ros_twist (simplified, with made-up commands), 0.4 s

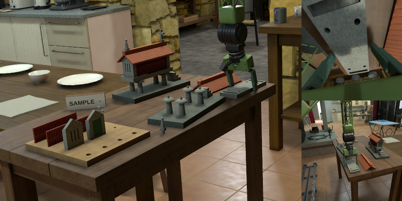R 575 -216 -2, -15 -23 -96, 83 -56 0, 99. Base. Camera 641 1798 548, 15 -95 -28, -99 -13 -8

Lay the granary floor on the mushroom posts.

twist: {linear: {x: 0.000, y: 0.000, z: 0.000}, angular: {x: 0.00, y: 0.00, z: 0.00}}
gripper: {position: 0.059}
cmd_vel: {linear: {x: 0.000, y: 0.000}, angular: {z: 0.000}}
